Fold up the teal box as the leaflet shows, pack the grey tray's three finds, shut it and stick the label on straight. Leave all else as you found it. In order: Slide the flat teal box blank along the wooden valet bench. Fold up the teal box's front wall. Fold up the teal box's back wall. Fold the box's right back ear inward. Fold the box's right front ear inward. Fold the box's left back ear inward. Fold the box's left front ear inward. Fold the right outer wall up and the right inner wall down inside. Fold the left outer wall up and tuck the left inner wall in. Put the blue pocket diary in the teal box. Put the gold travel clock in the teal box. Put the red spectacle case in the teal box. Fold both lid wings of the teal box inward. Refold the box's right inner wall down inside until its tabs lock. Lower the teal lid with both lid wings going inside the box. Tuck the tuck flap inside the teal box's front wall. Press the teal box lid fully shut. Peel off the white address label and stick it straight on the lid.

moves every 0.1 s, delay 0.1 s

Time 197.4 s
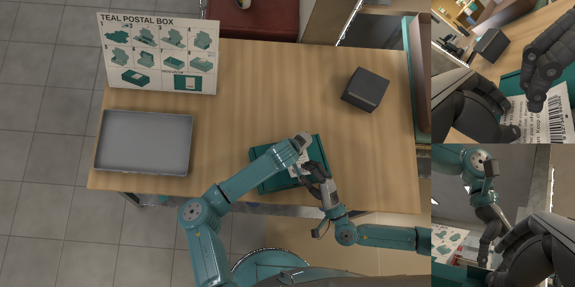C572 R568786320440536572510415551031t513521623i521567625m504568625e662768261 L564791338499600503432501427027t515474625i521432625m504432625e489752278

Rt504497501
R499500498t504498501
Rt504499501
R499500499t505500501 Lt502501500
Rt505501501
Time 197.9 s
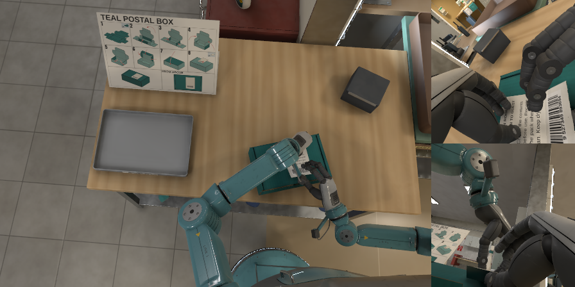C572 R569786319440536571510415551032t514521624i521568625m504568625e663768261 L564791338499600503432501427027t515474625i521432625m504432625e489752278

R499500499
R501500494t504501500
R503500488t503502500e505499497
R506500486t498504500e506498496
R509499487t497503500
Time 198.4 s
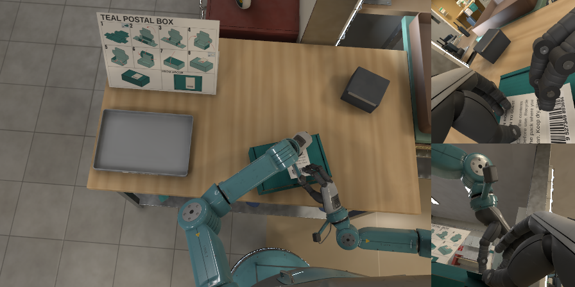C572 R569786316440536571510415551030t518523625i521568625m504568625e664768260 L564791338499600503432502427027t515474624i521432625m504432625e489752278

R524494491499495500500 L499504499
R540488498499492500500 L499501499
R549485507500493500500 L499499499
R548485513 L499497499
R547485516 L499495500t499500500
